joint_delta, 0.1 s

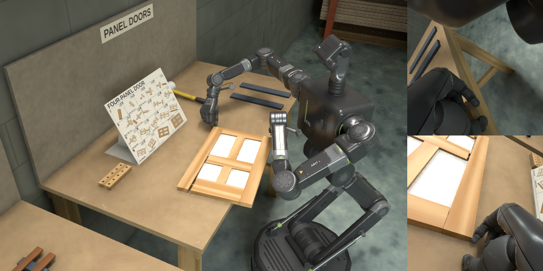R joints 72 91 -79 103 121 -54 -38, 378 -394 20, -14 17 -97, 75 66 1, 10, tips 15 28 124, 15 62 125, 6 44 74, -10 40 66, -21 39 60. L joints 60 -2 -79 119 70 -76 -30, 158 -166 18, 16 -17 -97, 74 67 0, 7, tips 17 -32 124, 15 -65 126, 7 -43 74, -10 -40 66, -22 -39 59. Torso joints 269. Base. Camera 985 1160 1100, -28 -78 -57, -94 33 1

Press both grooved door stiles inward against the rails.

R512480514465519447488501t500498500i501500499m500500501r500500500l500500500 L507514515531494495517518t487517500i499498500m500500500r500500500l501500499 B500500500
